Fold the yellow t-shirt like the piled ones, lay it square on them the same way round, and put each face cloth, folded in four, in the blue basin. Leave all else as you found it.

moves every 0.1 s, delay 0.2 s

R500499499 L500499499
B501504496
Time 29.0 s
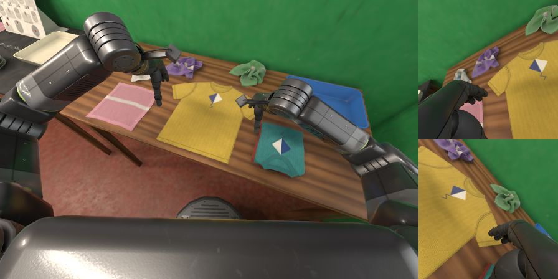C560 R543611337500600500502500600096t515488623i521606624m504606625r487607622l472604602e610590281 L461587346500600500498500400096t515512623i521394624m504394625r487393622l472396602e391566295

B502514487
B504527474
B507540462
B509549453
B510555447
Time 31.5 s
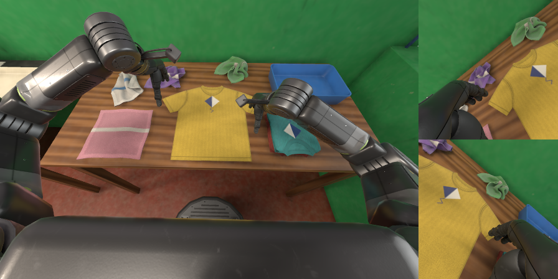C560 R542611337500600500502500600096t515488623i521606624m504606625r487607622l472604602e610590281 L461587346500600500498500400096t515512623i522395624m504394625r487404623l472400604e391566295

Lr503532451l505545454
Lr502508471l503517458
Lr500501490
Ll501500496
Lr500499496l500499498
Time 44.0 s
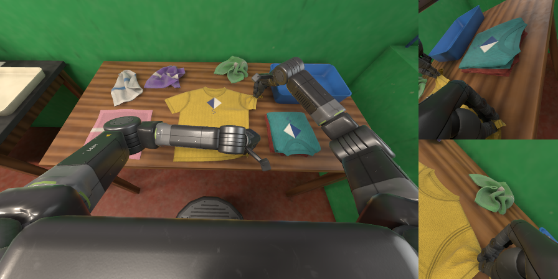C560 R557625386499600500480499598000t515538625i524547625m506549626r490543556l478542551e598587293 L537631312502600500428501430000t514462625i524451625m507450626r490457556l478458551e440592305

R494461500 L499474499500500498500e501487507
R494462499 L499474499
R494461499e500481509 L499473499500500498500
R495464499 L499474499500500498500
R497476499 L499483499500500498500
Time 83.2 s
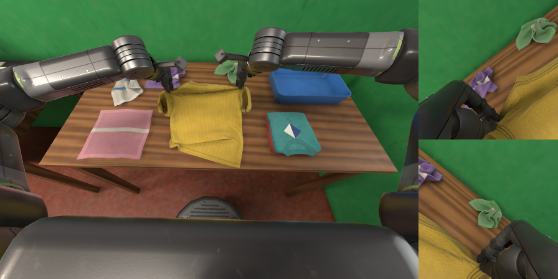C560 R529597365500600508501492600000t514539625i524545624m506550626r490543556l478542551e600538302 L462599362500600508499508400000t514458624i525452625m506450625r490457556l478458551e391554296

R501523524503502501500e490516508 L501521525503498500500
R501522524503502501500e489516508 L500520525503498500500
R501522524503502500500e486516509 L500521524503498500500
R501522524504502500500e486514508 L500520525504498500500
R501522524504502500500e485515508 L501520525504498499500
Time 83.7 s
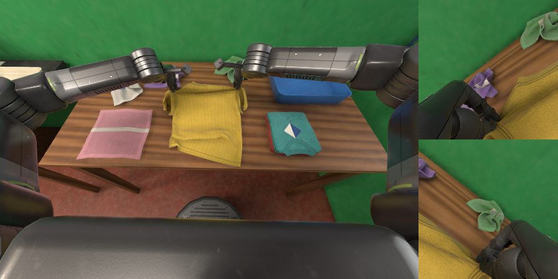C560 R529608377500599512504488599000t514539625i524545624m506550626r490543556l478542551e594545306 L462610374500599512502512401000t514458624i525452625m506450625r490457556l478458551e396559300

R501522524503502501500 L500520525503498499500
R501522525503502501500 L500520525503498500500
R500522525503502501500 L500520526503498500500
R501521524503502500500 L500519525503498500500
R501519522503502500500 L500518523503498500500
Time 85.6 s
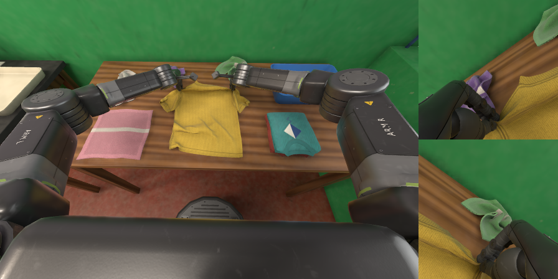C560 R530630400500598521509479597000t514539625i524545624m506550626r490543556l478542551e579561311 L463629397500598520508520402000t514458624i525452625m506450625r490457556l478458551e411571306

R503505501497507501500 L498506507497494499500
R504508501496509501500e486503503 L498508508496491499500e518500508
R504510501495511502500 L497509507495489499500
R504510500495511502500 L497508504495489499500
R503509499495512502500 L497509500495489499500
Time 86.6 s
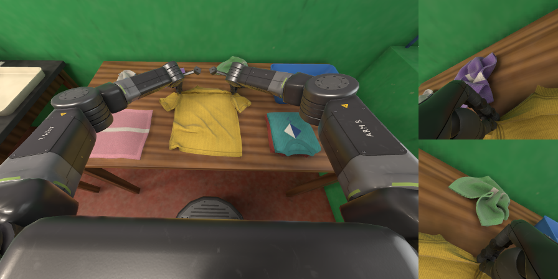C560 R531637400500600508537493593000t514539625i524545624m506550626r490543556l478542551e568566312 L461637400500600507535507407000t515458624i525451625m506450625r490457556l478458551e423573310

Lt505465481
R501499499500500500500
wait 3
Rt504528486i496492496m499489492r500499501l500500501 Lt504474487i495512495m499509494r500501501l500500501
Rt502506496i500507501m500505498r500498505 Lt501496496i499495499m500494498r500502504l501503503
Rt501487500i500521502m500516500r500499506l501498504 Lt500517500i500480501m500481500r500501506l501502505
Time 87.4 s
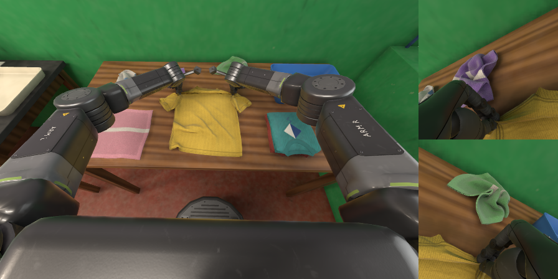C560 R531638400500600507538494592000t514539625i524545624m506550626r490543556l478542551e568566313 L461638400500600507537506407000t515458624i525451625m506450625r490457556l478458551e423573310

Rt500481500i500522501m499517500r500498508l501498507 Lt500522500i499478500m499479500r500502508l501502507
Rt500478501i499520500m499518501 Lt499524501i499481499m499482501
Rt500489500i499510499m500509500l500499504 Lt500511500i499492499m500493500
Rt500497500r500500502 Lt500502500m500499501r500500502l500500502
Rt500502500
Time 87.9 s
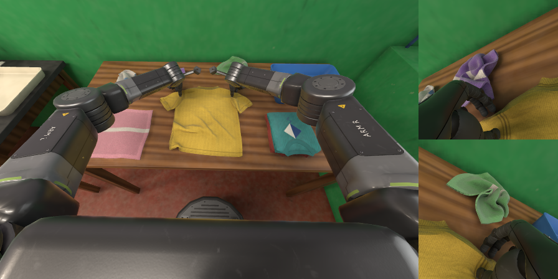C560 R532638400500600507538494592029t515524624i525568626m506568625r490541564l479540558e568566312 L460638400500600507537506407032t515476624i524430626m506429625r490460564l479461558e423573310

Rl500500501 Li500501500
Ri500499500
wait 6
R500490498499498500500 L500490499499502500500
R500481498498496500500 L500481499497504500500
R502470499496494500500 L498470499496507501500
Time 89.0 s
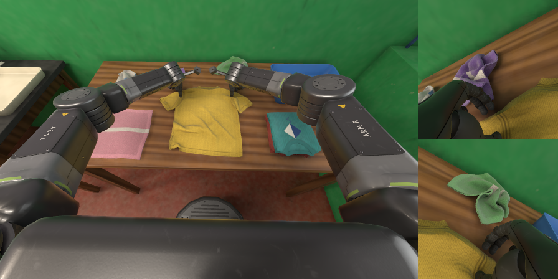C560 R531637400500600507537494593035t515522624i524571625m506572625r490541566l479539560e568565312 L461637400500600506536506407035t515478624i524428625m506428626r490460566l479461560e423573310

R503466497495492500500e511480501 L497466497495509501500
R506464496496491500500e515478500 L494464496496509500500
R508468493498491500500e520481497 L493468493498509500500
R513471488499491500500e527482494 L489471487499508500500
R516474482499492500500e532483491 L485473480500508500500
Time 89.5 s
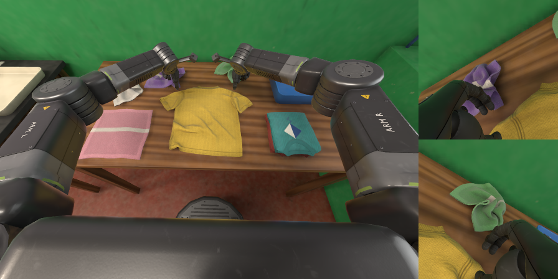C560 R533622398500600501525499597035t515522624i524571625m506572625r490541566l479539560e576556312 L458622398500600500523500403035t515478624i524428625m506428626r490460566l479461560e417565310

R521476475500492500500 L480476473500507500500
R524478470500493500500 L477478467500507500500e459488479
R529480465500493500500 L473480461499508500500
R532483462499492500500 L470483457499508500500
R534488460499493500500 L468488455499507500500
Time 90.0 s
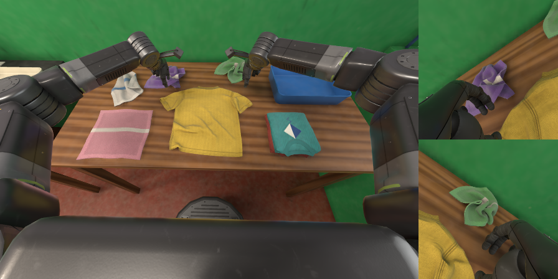C560 R544611387500600501512499599035t515522624i524571625m506572625r490541566l479539560e596548305 L449611385500600500510500400035t515478624i524428625m506428626r490460566l479461560e398559301

R532491461499494500500 L470491456500506500500
R526495467500495500500 L475495463500505500500
R520497475500496500500 L481497472499504500500
R511499487 L489500485499502500500
R505500495 L496500494
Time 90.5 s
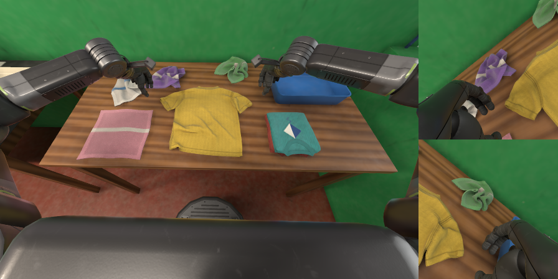C560 R558607370500600501502499600035t515522624i524571625m506572625r490541566l479539560e615547291 L435607367499600501500501400035t515478624i524428625m506428626r490460566l479461560e380557285

hold
hold
hold
R494498494500497500500i500501500 L500498499500502500500m500501499
R488498489500494500500t500509499i499497500m500496499r500500499l500500499e500497500 L500499501500504500500t501492499i500503500m500505499r500500499l500500499
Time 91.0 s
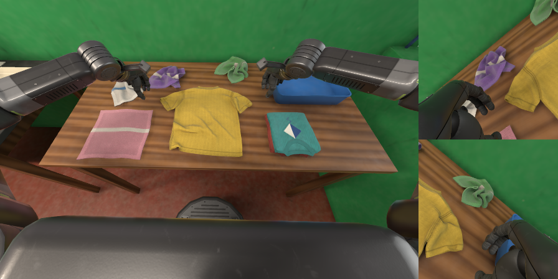C560 R559607369500600500501500600035t515522624i524571625m506572625r490541566l479539560e616547290 L434607365500600500499500400035t515478624i524428625m506428626r490460566l479461560e379557283

R480499483500491500500t500501500i500499500m500498500r500499500l501500500e500496500 L500499503500506500500t500498500i500501500m500503499r500501500l501500500e500496501
R474500479500488500500t500506499i500497500m500497499r500500499l500500499e500497500 L500500504500508500500t500495499i500502500m500503499r500500499l500500499
R468500475500486500500t501517495i499491498m500491497r500500497l500500498 L501500505500509500500t501484496i499508499m500508498r500500498l500499498
R464500473500484501500t500501500i500499500m500499500r499500500l500500501 L501501505500510500500t500499500i500500501m500500501r500499500l500499500
R463501473500483501500t501507498i500496499m500496499r500500499l500500499 L502502506501511500500t501491498i499504499m500504499r500500499l500500499
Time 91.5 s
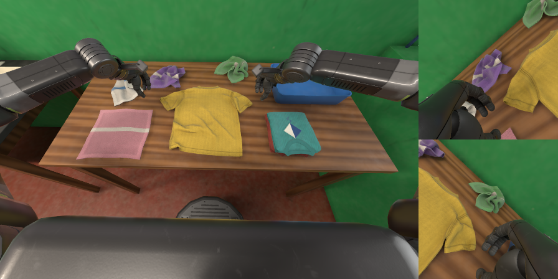C560 R549607361500600501485500599022t515530623i523567625m506567624r490540565l479539559e616545290 L434607367499600500488500401023t515471623i524432625m506433624r490460565l479461559e379556283

R463502473500483500500t499489503i501504501m500504502r500500502l500500501 L502502506501511500500t499510503i501497501m500495502r500500502l500500501
R463502474500484500500 L503503506500511500500t499507502m500497501
R463502476499484500500e487498512 L503502506500511500500
R463502477499483500500e487498512 L503503507500511500500i500499500
R464502478500483500500e485499513 L502504507500511500500
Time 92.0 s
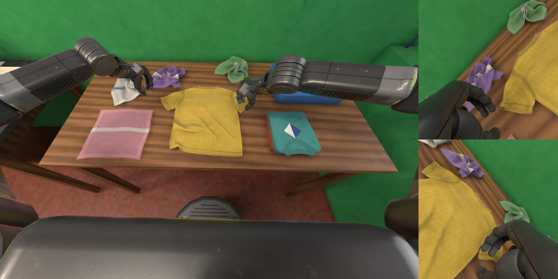C560 R530608348500600500458500591027t515526624i524568625m506568625r490540566l478539559e612546294 L435609370499600500470500405027t515474624i524432626m506432625r490460566l478460559e380557285

R464503479500484501500e484501513 L503504507500511499500
R464504480500484501500 L503505506500511500500
R464503482500483500500 L503503507501511500500
R464504483500483500500 L503505507500512500500
R463505485500483500500 L504505508500513500500
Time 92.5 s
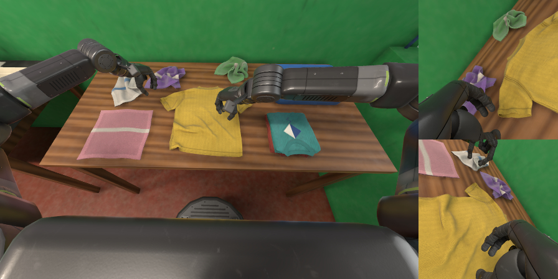C560 R512611338500600500434500575028t515525624i524568625m506568625r490540566l478539559e604547300 L436612374500600500452500412028t515475625i524431625m506432625r490460566l478460559e383559287

R464506485500484501500 L504506508500513500500
R464508485500484501500e473502515 L504508508501513500500
R464509486500483501500 L504508508501513500500
R464510486500483500500 L504509508500514500500
R464511487500484500500 L504510509500514500500
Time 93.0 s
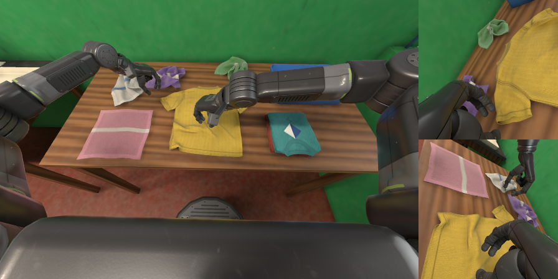C560 R494614331500600500415500553028t515525624i524568625m506568625r490540566l478539559e591548308 L438615379500600500434500425028t515475625i524431625m506432625r490460566l478460559e387562292

R464513488500484500500 L505512509500514500500
R465514489500483501500 L506513509500513500500
R465515490500483501500 L506513509500513500500
R465516490500484501500e465511507 L505513510501513501500
R467515491501485500500 L505513509501513501500
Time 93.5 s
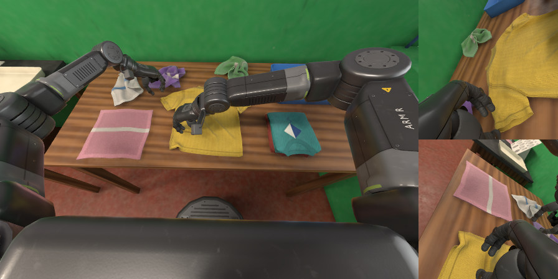C560 R476621326500600499404500526028t515525624i524568625m506568625r490540566l478539559e575553313 L440622384500600499418500442028t515475625i524431625m506432625r490460566l478460559e396567298

R471513493501486500500 L505512508500511500500
R478510495500489501500 L504509505500509500500
R484507497500493501500 L503505504501506500500
R492504498500496500500 L502502502501504501500
L502500500
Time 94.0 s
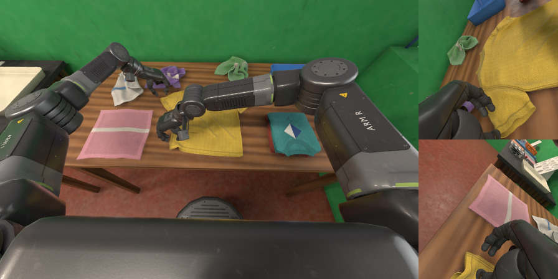C560 R462628323500600499400500506028t515525624i524568625m506568625r490540566l478539559e562559314 L442628388500600500409500458028t515475625i524431625m506432625r490460566l478460559e407570304

L501498499500500500500
hold
R501499499
hold
L501499499
R501502499 L501502499
R500505499 L501506498
R500511499 L502511498
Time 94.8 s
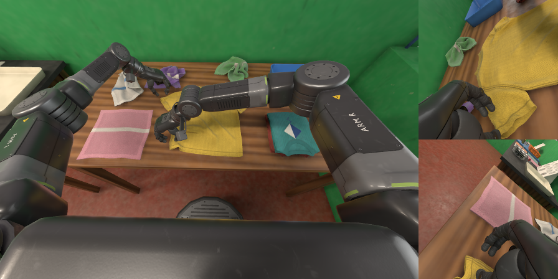C560 R461628323500600499400500504028t515525624i524568625m506568625r490540566l478539559e560559314 L442628388500600500409500459028t515475625i524431625m506432625r490460566l478460559e408570305

R500516499 L502515498
R500519498 L502518498
R500518498e496509499 L502518498
R500514499 L501514499
R501509499 L501509499
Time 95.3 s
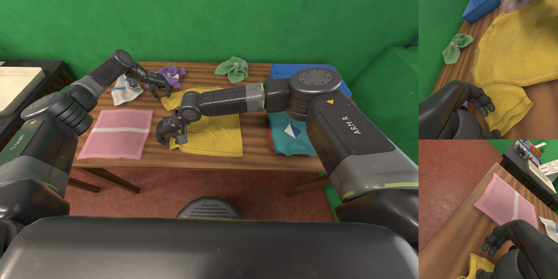C560 R461636322500600499400500504028t515525624i524568625m506568625r490540566l478539559e559564314 L443636388500600500409500459028t515475625i524431625m506432625r490460566l478460559e411574305

L501503499
R501501499
hold
hold
R501501499t501500500 Lm500499500
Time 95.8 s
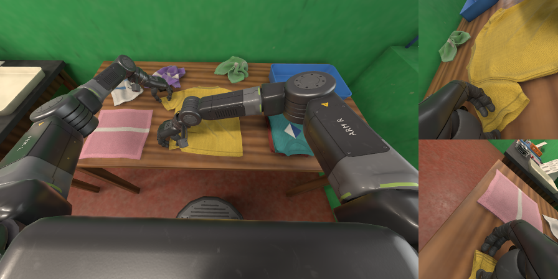C560 R461639323500600500400500504028t514525624i524568625m506568625r490540566l478539559e558565314 L442639388500600500409501459028t515475625i524432625m506432625r490460566l478460559e412575306

Rt501505500i500496500m500496500 Lt500494500i500504500m500505500
hold
Rm500496500 Lt500494500i500505500
Rt500505500i500496500m500496500 Lt500495500i500505500m500505500
Rt500505500m500496500 Lt500495500i500505500m500505500
Rt500505500i500496500m500496500 Lt500495500i500505500m500505500
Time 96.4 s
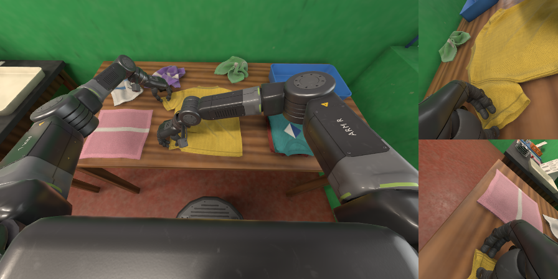C560 R461638323500600500400500504021t515528625i524564625m506563625r490540566l478539559e558565314 L443639388501600500409501459016t515468625i524436625m506437625r490460566l478460559e412575306

Rt500506499i500496500m500495500 Lt500495500i500505500m500505500
Rt500506499i500496500m500495500 Lt500495500i500505500m500505500
Rt500506500i500496500m500495500 Lt500495500i500505500m500505500
Ri500496500m500495500 Lt500494500i500506500m500505500
Rt500504500i500496500m500495500 Lt500492500i500506500m500505500
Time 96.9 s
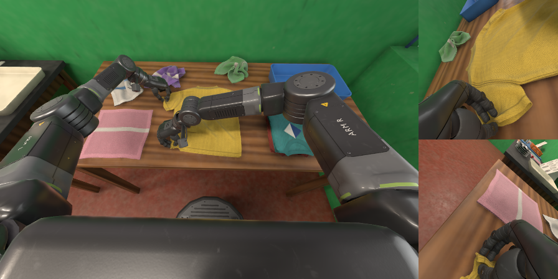C560 R461639323500600500400500504008t515534624i524558625m506556625r490540566l478539559e558565314 L443639388501600500409501459003t515462625i524443626m506445626r490460566l478460559e412575306

Rt501507499i500495500m500495500 Lt500492499i500507499m500506499
Ri500495500m500494499 Lt500496498i499508498m500507499
Rt501507500i500495500m500494500 Lt501480494i497510497m499510496r500500499
Rt501501499i499494499 Lt503466487i495515494m498515492r500500497l501500498
Rt501504499i499496499m499497499 Lt505455479i493519491m498519488
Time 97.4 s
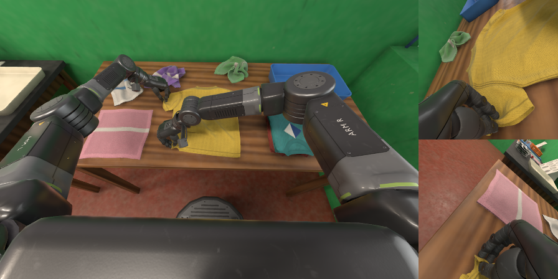C560 R461638323500600500400500504000t514537625i524553626m507551626r490540566l478539559e558565314 L443638388501600500409501459000t515463626i525449626m506448627r490460566l478460559e412575306

Rt502519494i497491497m498490495r500500499l501500499 Lt505455478r500500497l501500497
Rt504532487i496487494m498485491r500500497l501500497 Lt505456478i493520491m495520488r500500497
Rt505540480i494482491m498481488 Lm497521488r500500497l500500498
Rr500500497 Lr500500497l500500498
Rt505539480r500500497l501501498 Lr500500497l500500498
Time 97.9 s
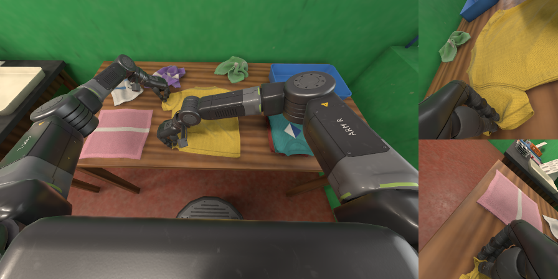C560 R461638323500600500400500504000t515537625i525550625m506550626r490540564l479539557e558565314 L443639388500600500409501459000t513460626i524451625m506448627r490460562l479460556e412575306

Rl501501498 Li494518491l500499498
Rr500500497l500501498 Lr500499497l500499498
Rr500500497l500500498 Ll500499498
Rl500500498 Ll500499498
Rr500501497l500501498 Lr499499499
R502500498500500501500l500501498 L502498499l500499499
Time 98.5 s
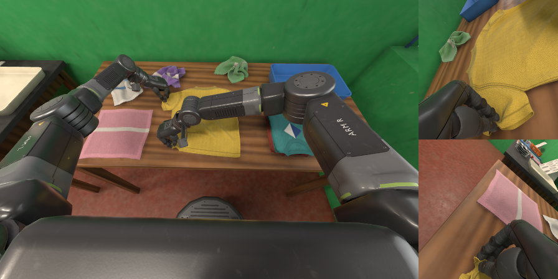C560 R461638323500600500400500504000t515538625i525550625m506550626r490540559l479540554e558565314 L443639388500600500409501459000t514460626i524451625m506448627r490459557l478459552e412575306

R502498496 L503495499501501501500r499499499
R503494495500500502500r499501499l500501499 L505489499502502501500r500499499
R504490493500500503500 L507483499503503500500r500498499e494491500
R505487492500500503500r499502499 L509479498503503500500
R505486492500500503500 L509479498503504500500
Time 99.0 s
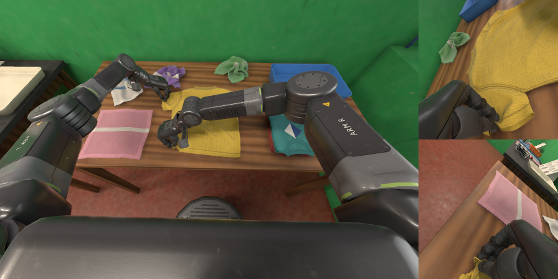C560 R461638321499600499400499504000t515538625i525550625m506550626r490541557l478541551e559565313 L443637388500600501408500460000t514460626i524451625m506448627r490458556l478458551e411574305

R505487493500500503500 L509480499502504500500
R505488494 L508481500502503500500
R504491494500500502500 L507485499502502500500
R502493495 L505489498
L502494499501501500500
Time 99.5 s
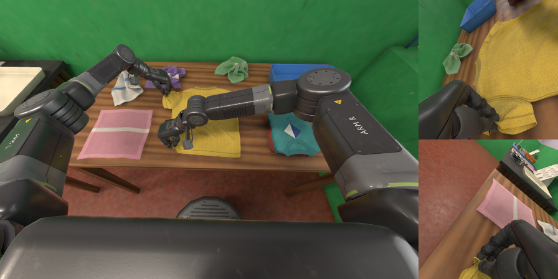C560 R463632318494600500400494504000t515538625i525550625m506550626r490543556l478542551e565562314 L448628388500600506406502466000t514460626i524451625m506448627r490457556l478458551e408570305

L501497499
hold
hold
hold
hold
R502497498500500501500 L503494499501501501500
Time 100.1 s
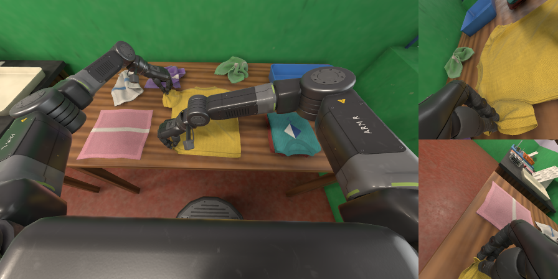C560 R463631318493600499400493504000t515538625i525550625m506550626r490543556l478542551e565562314 L448626388500600507406503467000t514460626i524451625m506448627r490457556l478458551e407570305

R503495498 L507489498501503502500
R504492497501500502500 L511483498502505503500
R505491497501500503500 L515481498503506503500
R506490496500500503500 L518478498504507504500
R508490497500500503500 L520477498505507505500
R509491497500500503500 L522479498505508505500
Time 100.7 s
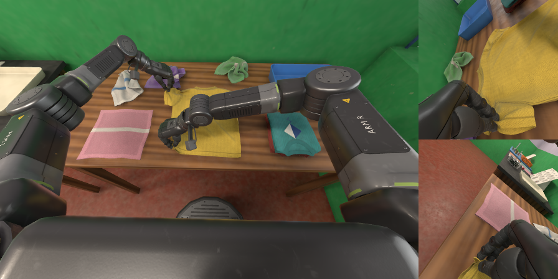C560 R464628317491600500401491504000t515538625i525550625m506550626r490543556l478542551e568561313 L452621388497599510404500472000t514460626i524451625m506448627r490457556l478458551e408567306

R510493497500500503500 L523482498504508505500e509487507
R511493497500500504500e515498497 L526484497503509507500
R512494498500500505500e517499496 L528485498503509509500
R514494498500500505500e519500495 L530487498504509510500
R515496498500500505500e520503494 L531490498503509511500
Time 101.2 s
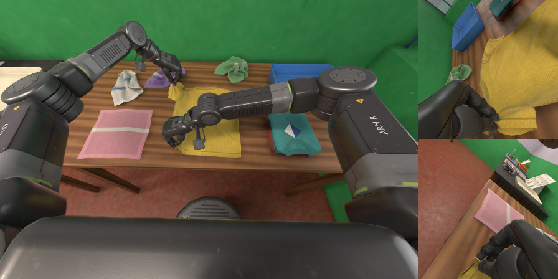C560 R469624316484599500401484504000t515538625i525550625m506550626r490543556l478542551e576560312 L463611388489598518401491487000t514460626i524451625m506448627r490457556l478458551e413560310

R516496498500500505500e521503493 L532492497503509511500
R515498498500500506500e520504493 L531494497503509510500
R514500498500500505500 L530500497503508510500
R513502499500500505500 L529504498502507510500
R512502499500500504500 L530508498502507510500
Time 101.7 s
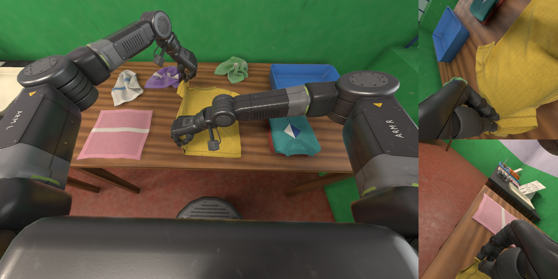C560 R475623316475597500403475504000t515538625i525550625m506550626r490543556l478542551e586562309 L477607387475593526403474501000t514460626i524451625m506448627r490457556l478458551e425555314

R513504499500500504500 L529512497502507510500
R512504498500500504500 L528515497502507510500
R511505498500500505500i493483492 L526517497502506510500
R510506498500500505500 L524517498502506510500
R510507499500500505500 L522519498502506509500
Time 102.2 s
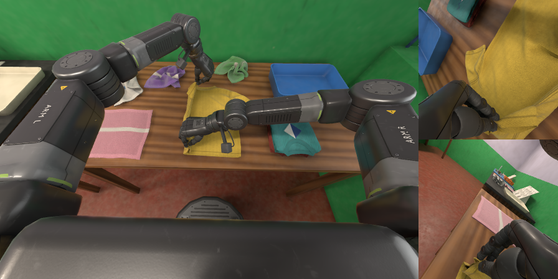C560 R481625316468595500405468504000t515538625i525550625m506550626r490543556l478542551e593565305 L491612387463587533410457511000t514460626i524451625m506448627r490457556l478458551e442555317

R510508499500500505500 L520520498502505509500
R509508499500500505500t504539480i492483492m497481488 L518522498502504509500
R508509499500500505500 L516521498501504508500
R507509499501500504500 L514520498501504507500
R505508499501500503500i492483492 L510517498501503506500
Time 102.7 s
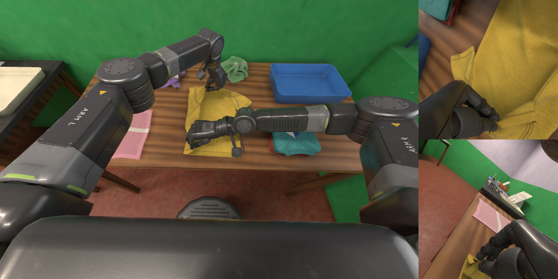C560 R485628316460592500408460504000t516538625i526549625m507550626r490543556l478542551e600573299 L501623387452579538419443517000t514460626i524452625m506448627r490457556l478458551e461560315

R503505499500500502500 L507513498501502505500
R501503499 L502506499
Ri493482491
L498499498501501500500
hold
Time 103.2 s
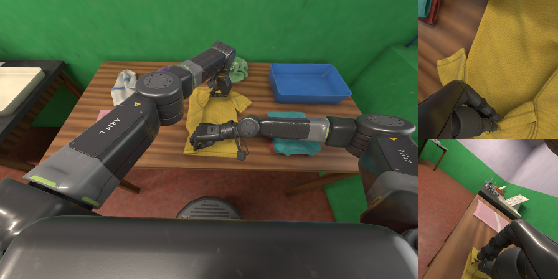C560 R487632316456590500410456504000t515538625i525550626m507550626r490543556l478542551e601579295 L504629387448575541425437520000t514460626i524452625m506448627r490457556l478458551e474563310

hold
L499498499
hold
hold
hold
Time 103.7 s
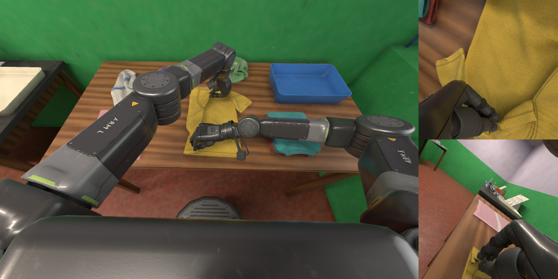C560 R488632316456590500410456504000t515539625i525550626m507550626r490543556l478542551e602579295 L505629387448574542425437520000t514460626i524452625m506448627r490457556l478458551e472563311

hold
hold
R497499499 L497499498
hold
hold
hold
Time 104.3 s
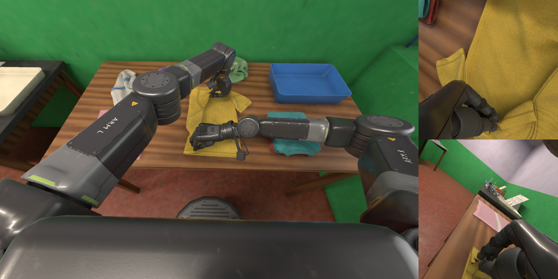C560 R487632316456590500410456504000t515539625i525550626m507550626r490543556l478542551e601579295 L504629387448575542425437520000t514460626i524452625m506448627r490457556l478458551e471563311

hold
R499500499 L499500499500500499500
R499501499500500501500 L499501498501499498500
R499503499 L500504498502499498500
R499504499 L501506498504499497500
R499504499 L502507498504499497500
R499505499501500501500 L501506498504499496500
